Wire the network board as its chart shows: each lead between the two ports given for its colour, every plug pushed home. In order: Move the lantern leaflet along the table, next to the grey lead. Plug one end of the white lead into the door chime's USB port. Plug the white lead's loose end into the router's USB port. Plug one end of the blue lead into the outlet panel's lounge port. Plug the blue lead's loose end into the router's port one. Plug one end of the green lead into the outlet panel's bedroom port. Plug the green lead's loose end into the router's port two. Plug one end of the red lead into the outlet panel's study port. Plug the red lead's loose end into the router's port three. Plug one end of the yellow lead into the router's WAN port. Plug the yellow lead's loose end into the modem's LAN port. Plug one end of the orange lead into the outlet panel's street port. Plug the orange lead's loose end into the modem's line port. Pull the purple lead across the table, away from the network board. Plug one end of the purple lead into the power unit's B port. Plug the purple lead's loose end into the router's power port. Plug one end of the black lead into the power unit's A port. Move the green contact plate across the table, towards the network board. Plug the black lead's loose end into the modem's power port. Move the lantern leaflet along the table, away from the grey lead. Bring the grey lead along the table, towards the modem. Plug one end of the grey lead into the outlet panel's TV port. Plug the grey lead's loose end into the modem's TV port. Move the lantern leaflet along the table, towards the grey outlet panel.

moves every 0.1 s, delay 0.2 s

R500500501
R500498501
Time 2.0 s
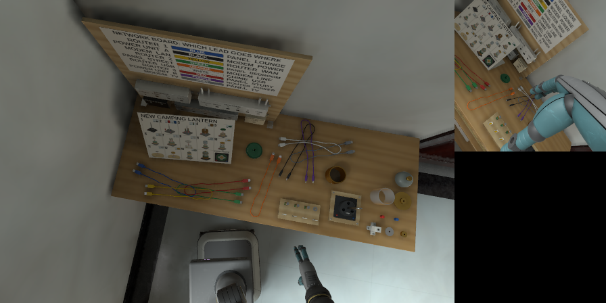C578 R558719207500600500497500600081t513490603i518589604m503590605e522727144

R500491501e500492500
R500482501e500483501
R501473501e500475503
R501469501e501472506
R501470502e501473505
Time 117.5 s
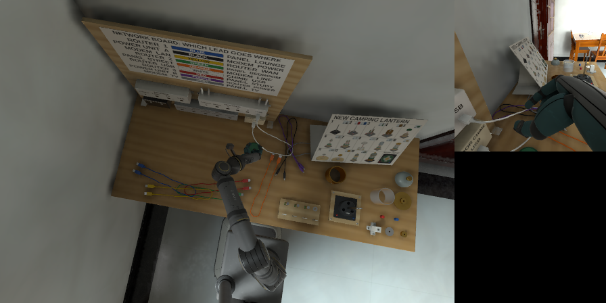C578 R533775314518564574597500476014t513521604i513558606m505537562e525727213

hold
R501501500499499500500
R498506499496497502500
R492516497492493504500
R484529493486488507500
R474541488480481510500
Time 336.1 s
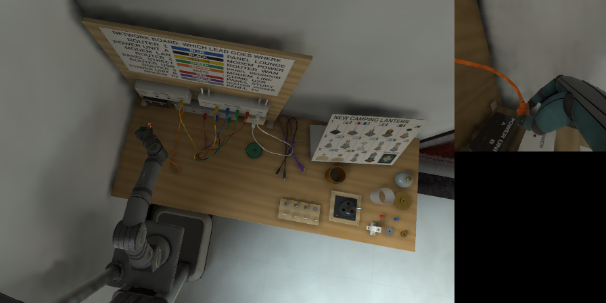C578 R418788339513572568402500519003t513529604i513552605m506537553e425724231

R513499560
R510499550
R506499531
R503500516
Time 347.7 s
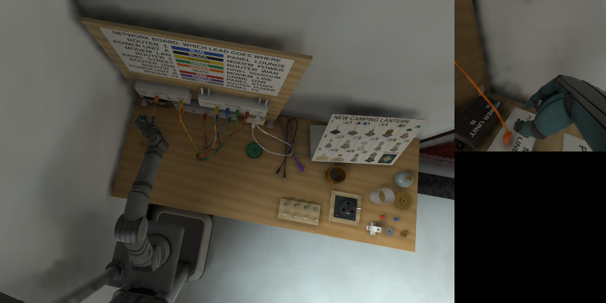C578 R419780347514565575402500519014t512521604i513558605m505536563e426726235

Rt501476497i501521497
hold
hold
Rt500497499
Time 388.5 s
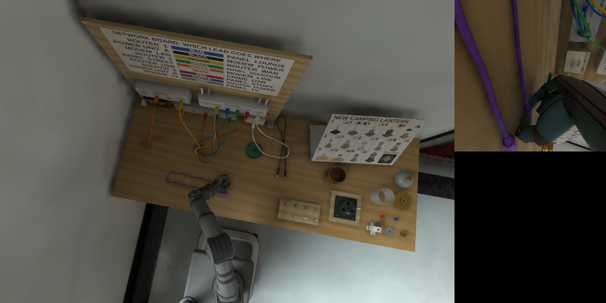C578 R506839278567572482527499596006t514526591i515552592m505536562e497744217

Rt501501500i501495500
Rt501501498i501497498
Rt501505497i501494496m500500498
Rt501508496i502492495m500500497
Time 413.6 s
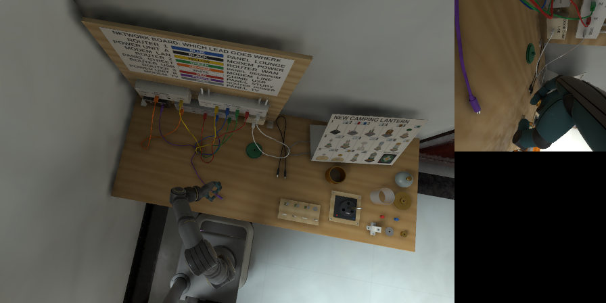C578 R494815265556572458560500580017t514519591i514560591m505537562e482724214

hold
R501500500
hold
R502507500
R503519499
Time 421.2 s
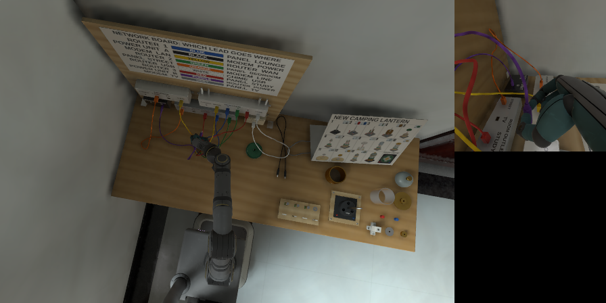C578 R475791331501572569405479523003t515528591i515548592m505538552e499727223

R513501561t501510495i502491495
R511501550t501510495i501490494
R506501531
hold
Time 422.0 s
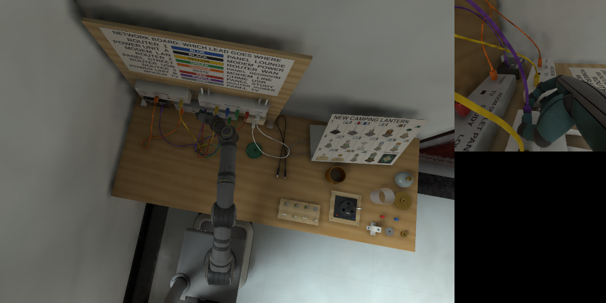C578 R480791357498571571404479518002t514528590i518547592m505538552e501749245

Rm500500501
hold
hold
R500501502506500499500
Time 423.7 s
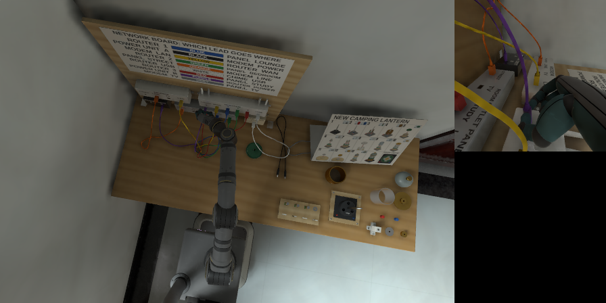C578 R479791359499563578403479516003t515528591i515548592m505538553e502748244

R500499500
R500498501
R501498502
R501499503
R502499503
R501499503
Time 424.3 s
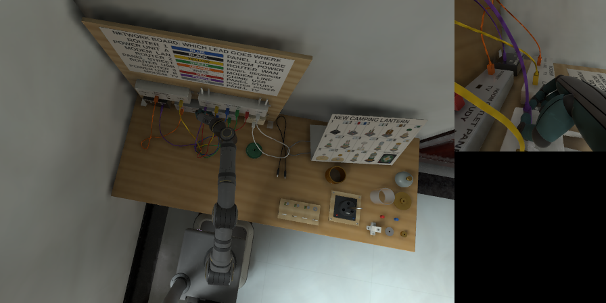C578 R479791359499563577403479516003t515528591i515548592m505538553e502748244

R501499503
R501499504
R502498504t500507497i501494497
R502498504t500508497i501493497
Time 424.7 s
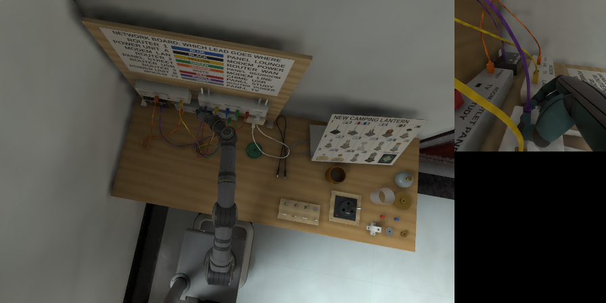C578 R479790360499563577403479516003t515527591i515548592m505538553e501749245

R502498503t500509496i502492496
R501499503t500510496
Rt500511495i502491495
Rm500500499
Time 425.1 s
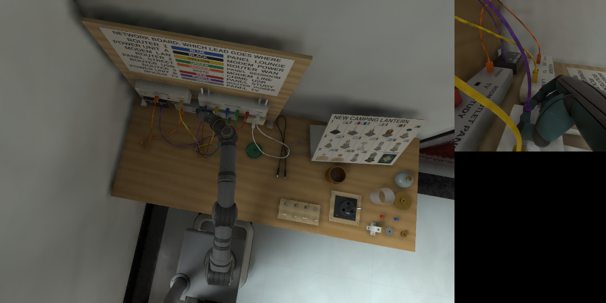C578 R480790361499563577403479516003t516527591i516548592m505538553e501750246

hold
hold
hold
Rt501517491i501486490m500500501
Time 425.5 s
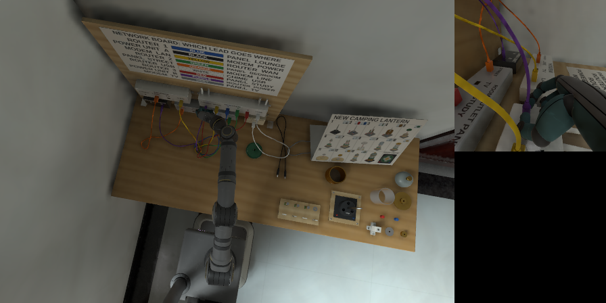C578 R480790361500563578404479516002t516528591i518547592m505538553e501751246

Rt502524485i502480484
R500500503t502524484i503479483
R502500504
R502501506
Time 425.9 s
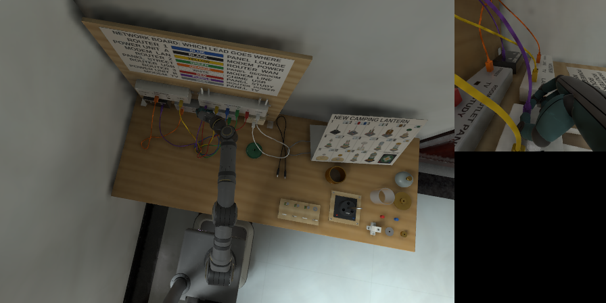C578 R480790361499563577403479516003t516528591i516547592m505538553e501751246

R503501507m500500499
R503501508
R504501509
R504502510
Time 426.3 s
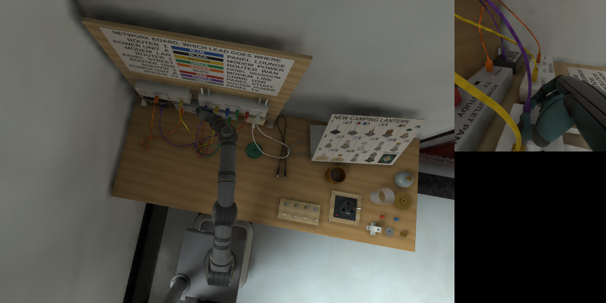C578 R480790362499563577403479516003t516528591i516547591m505538553e501752246

R503502508
R503502508
hold
hold
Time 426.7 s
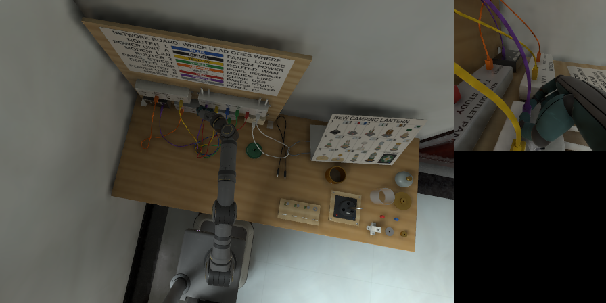C578 R480790363499563577403479516002t517528591i516547591m505538552e501754248

hold
R502501503t500519488i503483489
R502499501500500500500t500507497i501494497
Rt500499500i500501500
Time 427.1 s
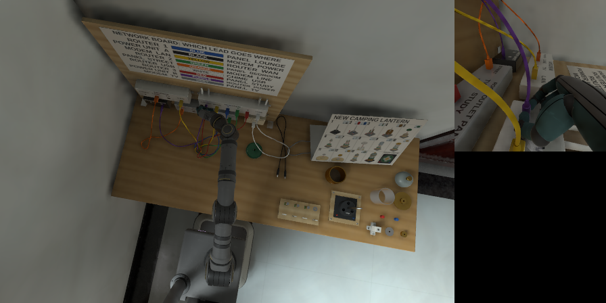C578 R480790363499563577403479516003t518528591i516547591m505538552e501755248

R501498499t500498500
R499495490t500497500i500502500
R497489478t500497500i500502500
R494479463t499494500i499507500m500500502
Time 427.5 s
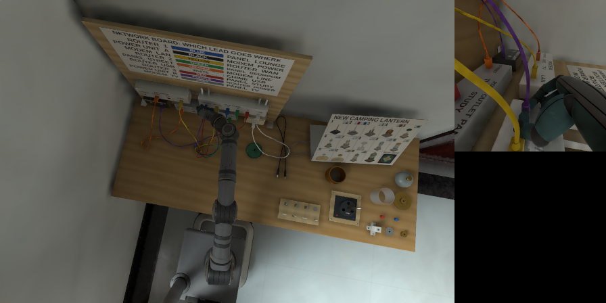C578 R481789363499563577403479516004t518527591i516548591m505538552e501754247

R492470454t497492501i498510500m500499505
R491464450t497495500
R492464453i499505500m500500505e492458456
R495474467t499500499m500500505
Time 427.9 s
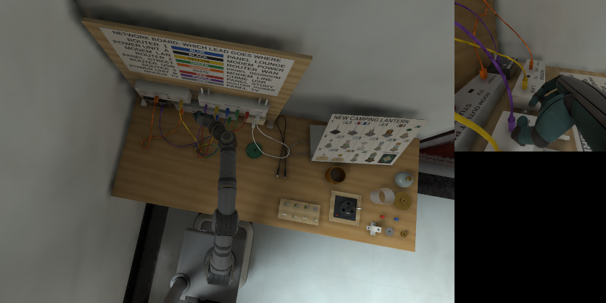C578 R479783352499563578404479516015t516520591i515556591m505537556e502741239

R498486482t499500499
Rt499500500m500500503
hold
hold
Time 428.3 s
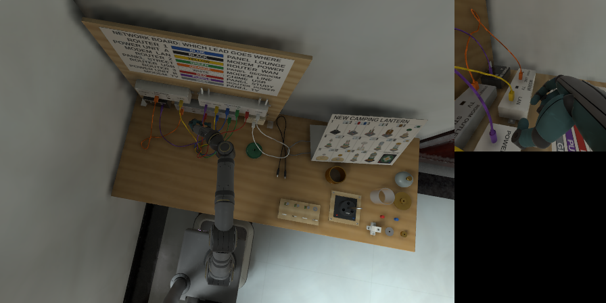C578 R477775341499563578403479516017t515519590i514560591m505537561e500730227

R497496484
R495493469
R492491457
R493493457
R495496470
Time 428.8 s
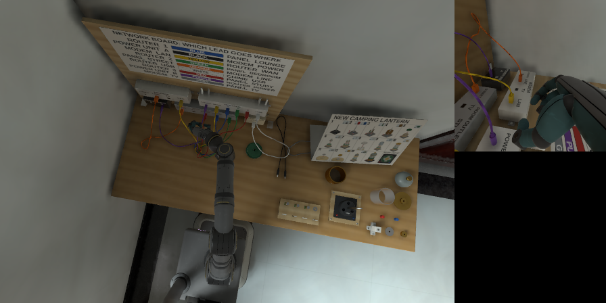C578 R476774337499563578403479516017t514519591i514560591m505537562e499727223

R498498484
hold
hold
hold
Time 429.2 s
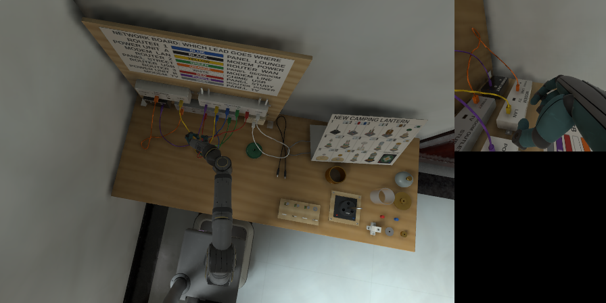C578 R474772326499563578403479516017t514519591i514560591m505537562e498722213

B500495500
B500484500
B500470500
R504499499 B500464501
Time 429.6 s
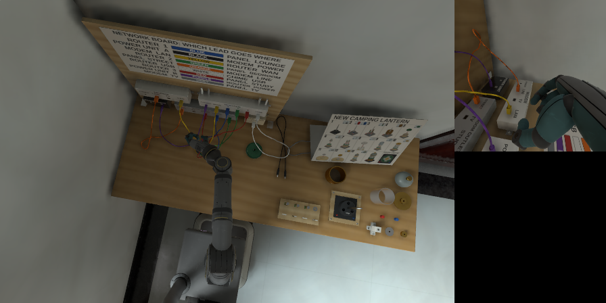C578 R474772326499563577403480516017t514519591i514560591m505537562e499722213

B500470501
B501483500
B503486500
B507476500
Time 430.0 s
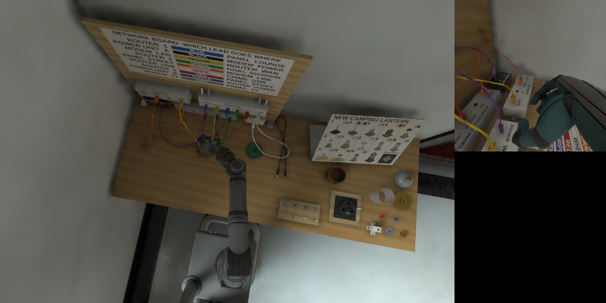C578 R486772323499563578403479516017t514519591i514560591m505537562e510722210

B511460500
B514451500
B514451500
B512459500
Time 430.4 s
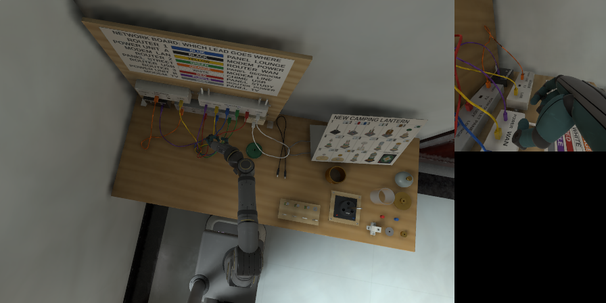C578 R494772324499563577403480516017t514519591i514560591m505537562e520722211

B508474500
hold
hold
hold
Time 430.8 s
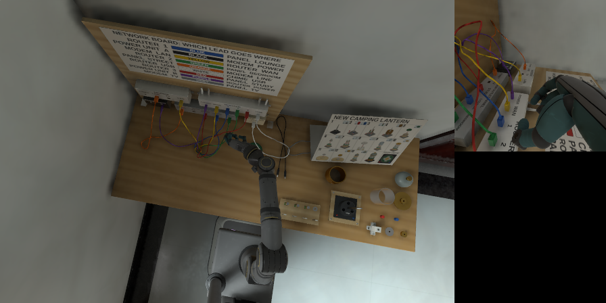C578 R514772326499563577403479516017t514519591i514560591m505537562e537722213

hold
hold
hold
R500501500499500501500
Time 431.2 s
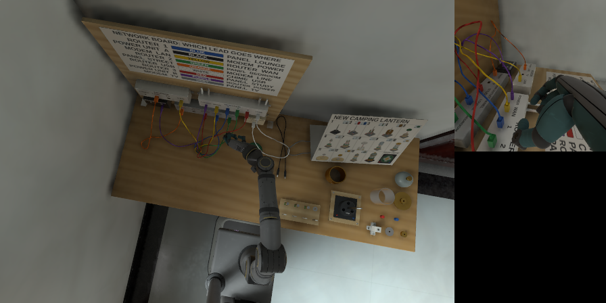C578 R512772326499563577403479516017t514519591i514560591m505537562e537722213

R499502500497499502500
R499505499494499503500
R498508498490499505500
R498512497486499506500
R498515496482499508500
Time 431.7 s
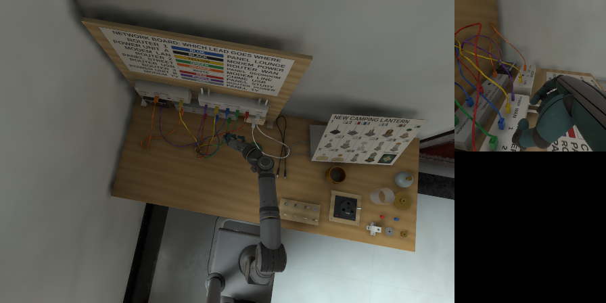C578 R512773325497565576404478515017t514519591i514560591m505537562e537722213

R499519495478500508500
R501522493474501508500
R504526490469503506500
R508529487465506505500e505512520
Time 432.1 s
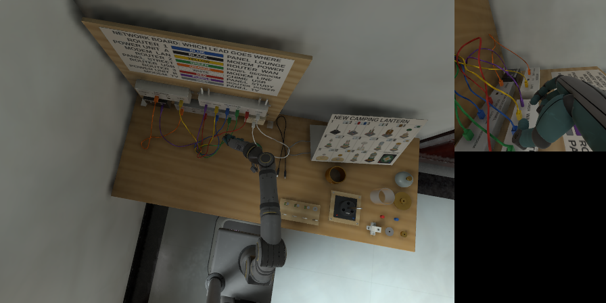C578 R511778324491578562405474519017t514519591i514560591m505537562e538724217

R514532485461509503500e506514522
R519534483458513500500e507515523
R525536481455517497500e505517524
R530536479453522493500e505519524
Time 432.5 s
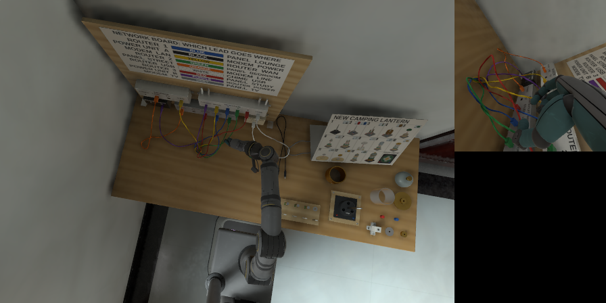C578 R512788319488595530409477534017t514519591i514560591m505537562e539728223

R536535479453527488500e504520524
R542533479453533483500e504522524
R546531480455537477500e504523523
R550528481458542472500e504524522
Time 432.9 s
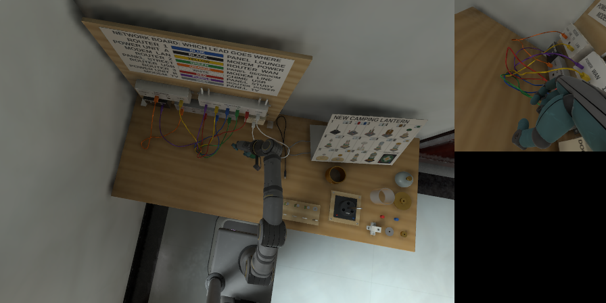C578 R522800311494598481419506558017t514519591i514560591m505537562e541734231

R552524483462545467500e504525521
R554520484467548463500e503525520
R554517486472549460500e503526518
R553513488478549457500e502526517
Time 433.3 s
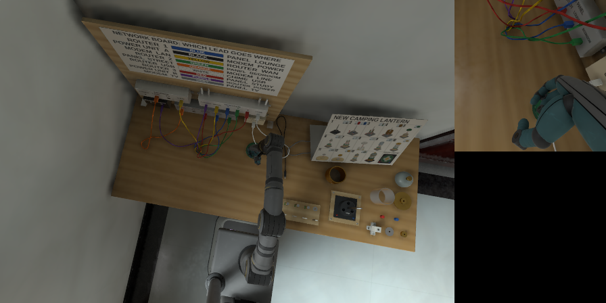C578 R538809302500577437459558570017t514519591i514560591m505537562e542741239

R552509490484547454500e502525515
R549506492489545453500e502524514
R547503493493542453500e502523512
R543500494497539454500e502522511
